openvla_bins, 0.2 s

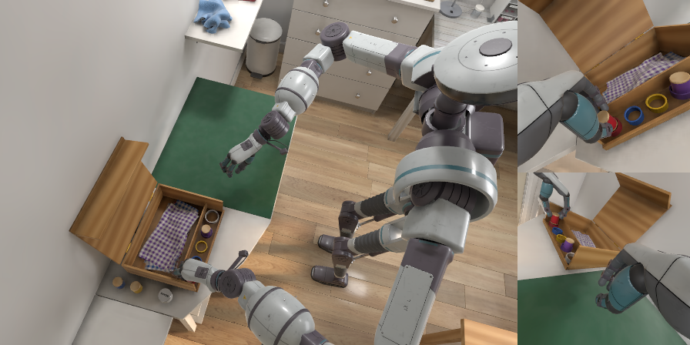R -98 -5 1416, -33 58 74, -82 21 -54, 17, tips 22 39 153, 30 77 155, 5 76 155. L -229 352 1229, -31 40 86, 92 37 16, 26, tips 22 -35 153, 30 -82 154, 6 -82 154. Base. Camera 1328, 9 -48 -87

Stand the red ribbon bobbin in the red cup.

128 128 128 128 128 128 37 128 128 128 128 128 128 128 128 128 128 129 130 128 128 128 24 128 128 128 128 128 128 128 128 128 128 128 128
